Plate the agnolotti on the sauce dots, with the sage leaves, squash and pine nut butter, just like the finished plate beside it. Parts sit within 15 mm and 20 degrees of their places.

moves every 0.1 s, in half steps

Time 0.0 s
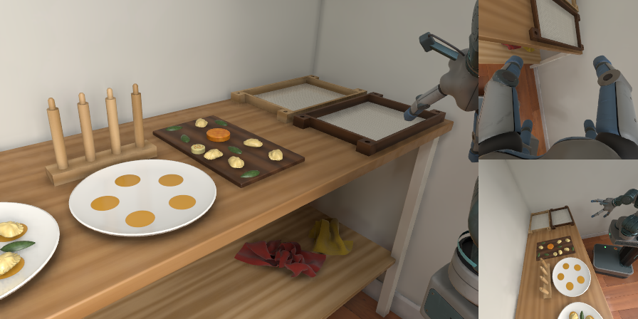C526 R604554426534565568594473480160t500407658i593500658m500593658r407500658e622510335

hold
R500494500
R500480500e500482500
R500464500e500464500
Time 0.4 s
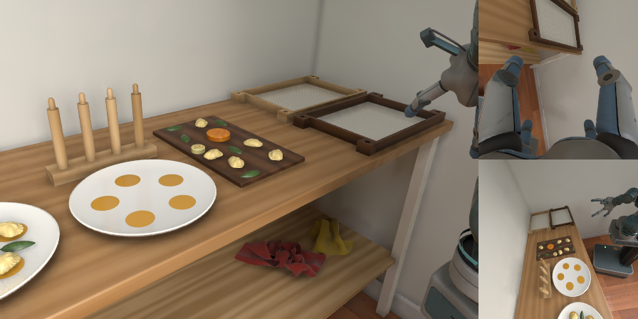C526 R604551426534565568594473480160t500407658i593500658m500593658r407500658e622509335

R500452500e500454500
R500452500e500456500
R500458500e500458500
R501472502e502462499
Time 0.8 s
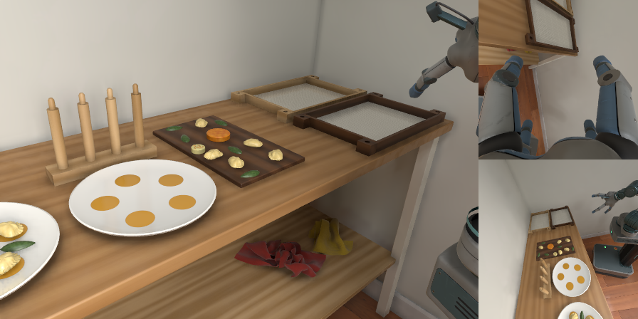C526 R604541426533565568594473480160t500407658i593500658m500593658r407500658e622499335

hold
hold
hold
hold
hold
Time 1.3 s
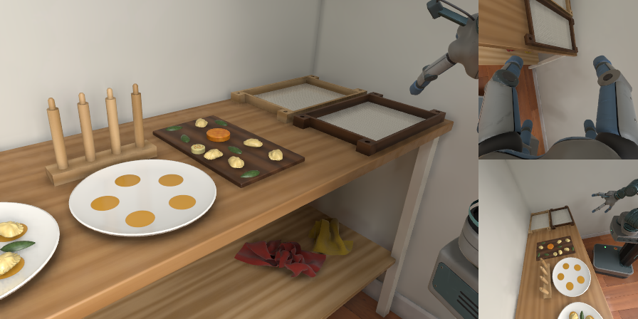C526 R604541426534565568594473480160t500407658i593500658m500593658r407500658e622497335

B502500502
B509500509
B521500520
R499500503 B534501533
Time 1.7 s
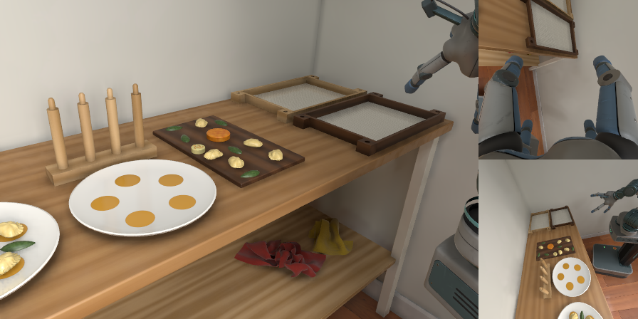C526 R601541429532565569595473482160t500407658i593500658m500593658r407500658e621497339

B545502544
B553503551
B559503555
B563503557
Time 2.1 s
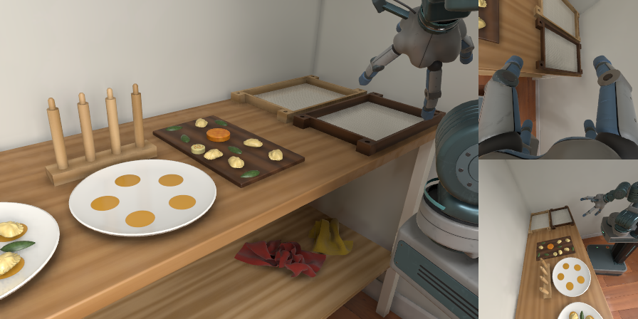C526 R581541444521565573596473497160t500407658i593500658m500593658r407500658e615497357

R498500500 B563503558
B561503557
B556503553
B549502545
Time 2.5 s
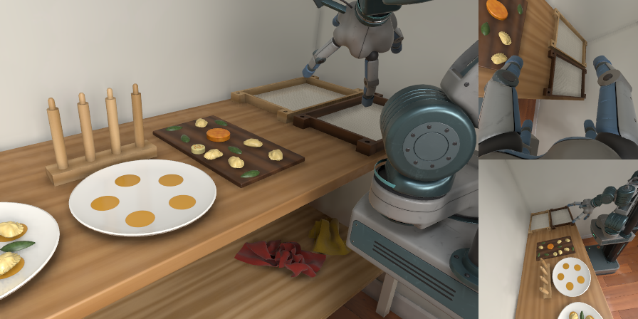C526 R555541458508565576595473514160t500407658i593500658m500593658r407500658e603496379

B539502536
B528501525
B516501514
R504500500
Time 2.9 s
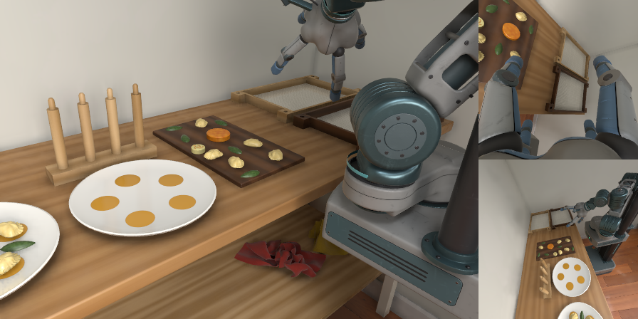C526 R542541463502565576594472521160t500407658i593500658m500593658r407500658e596496388

hold
hold
hold
hold
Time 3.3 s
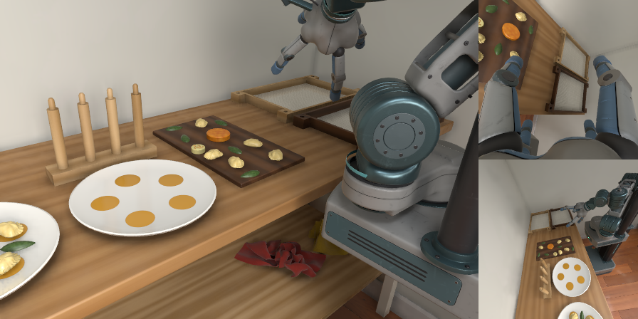C526 R542541463502565576594473521160t500407658i593500658m500593658r407500658e597497388

hold
B500500500 E499501
E485506
E457517
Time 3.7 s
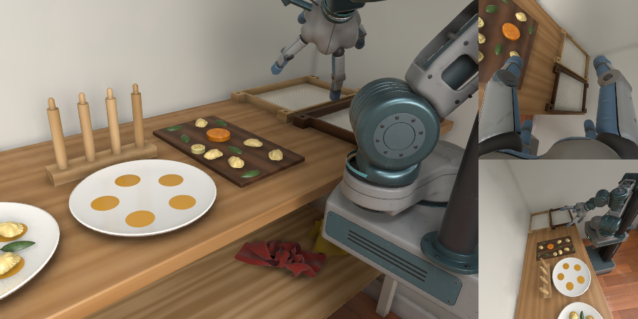C526 R542541463502565576594473521160t500407658i593500658m500593658r407500658e597497388

E423530
E394542
E377548
E377548
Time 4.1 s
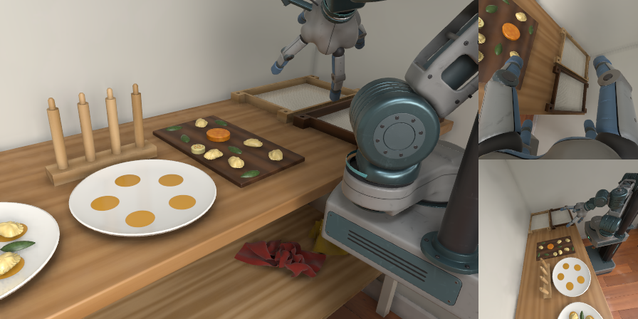C526 R542541463502565576594473521160t500407658i593500658m500593658r407500658e597497388

E394541
E426529
hold
hold
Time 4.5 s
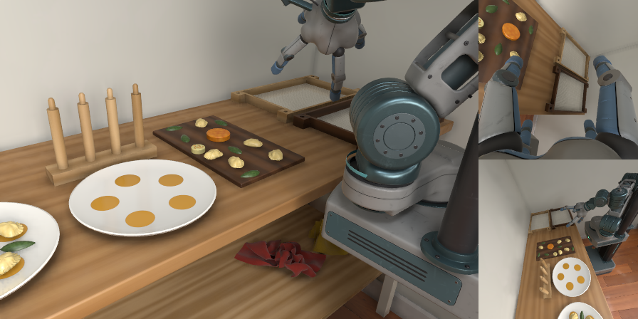C526 R542541463502565576594473521160t500407658i593500658m500593658r407500658e597497388

hold
hold
hold
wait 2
R492500503499496496500t500512500i488500500m500488500r512500500
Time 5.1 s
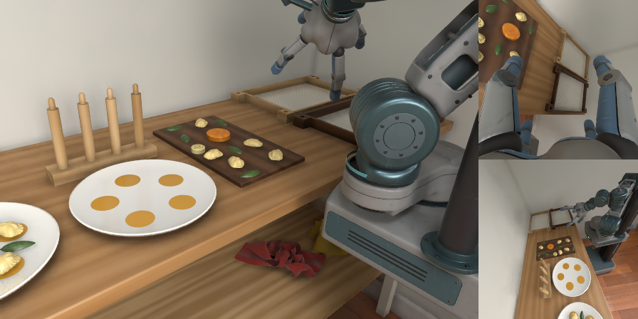C526 R542541463502565576594473521160t500407658i593500658m500593658r407500658e597497388

R482502507497492492500e484492493
R470504510497486489500t500511500i489500500m500489500r511500500e476488487
R463504511496482484500t500510499i490500499m500490499r510500499
R453502515494476480500t500511500i490500500m500490500r510500500
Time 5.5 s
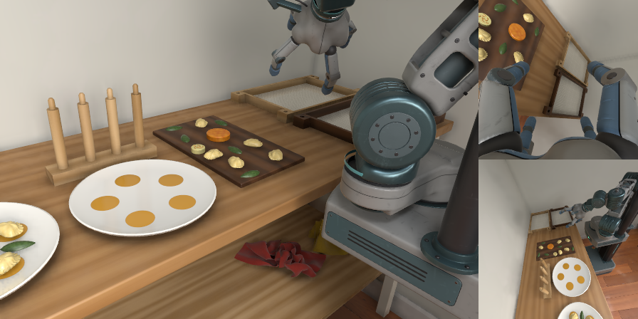C526 R537541465500566575589465530139t500421658i580500658m500580658r420500658e592494387

R448504521493472479500t500511500i489500500m500489500r511500500
R445506521493470479500t500512500i489500500m500489500r511500500
R446506520494470477500t500511500i489500500m500489500r511500500
R446506520493470476500t500511500i489500500m500489500r511500500
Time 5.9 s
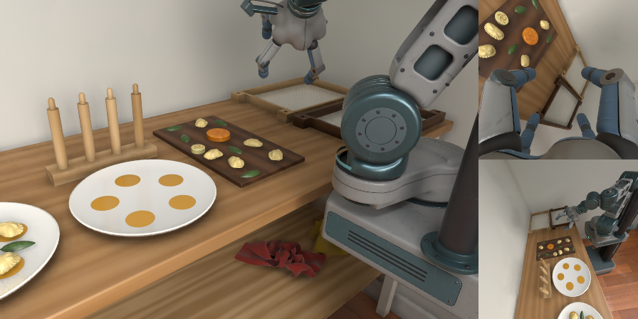C526 R525543469497570571574454549111t500436658i567500658m500567658r433500658e583491391

R446508520493470476500t500512500i489500500m500489500r511500500
R448508521494470477500t500512500i489500500m500489500r511500500
R450508521493468479500t500505500i489500500m500489500r511500500
R453508521493468479500t500504500i495500500m500495500r505500500
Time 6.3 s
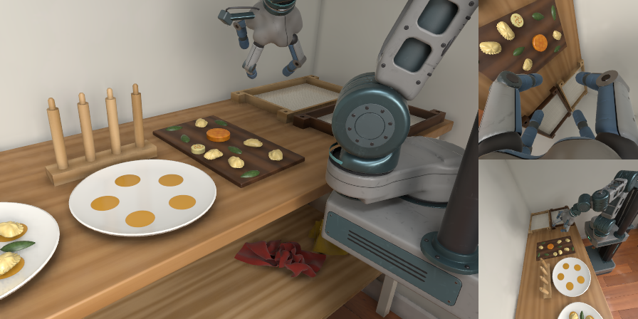C526 R514545473495575566552445566086t500449658i554500658m500554658r446500658e574488395

R455508522493468479500i495500500m500495500r505500500
R456508521493468479500t500504499i496500499m500496499r504500499
R457510520493468479500t500508498i490500498m500490498r510500498
R460510520494468480500t500501500i498500500m500498500r502500500
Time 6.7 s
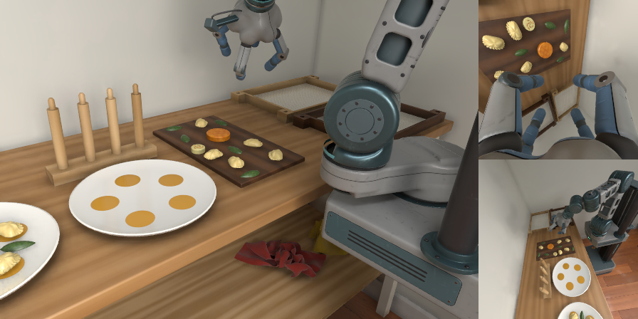C526 R505547477493579561526443578076t500453657i548500657m500548657r452500657e566486401

R460510520494468480500t500498500i501500500m500501500r499500500
R463512520494468480500t500496501
R465512521494466480500
R469512520493466482500
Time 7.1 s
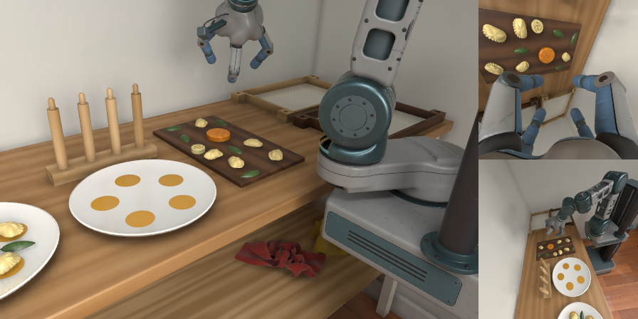C526 R496549481491583556498444583078t500451657i549500657m500549657r451500657e558485407

R470514518493468482500
R470514518493466482500
R472516517493466482500
R476516518493466482500
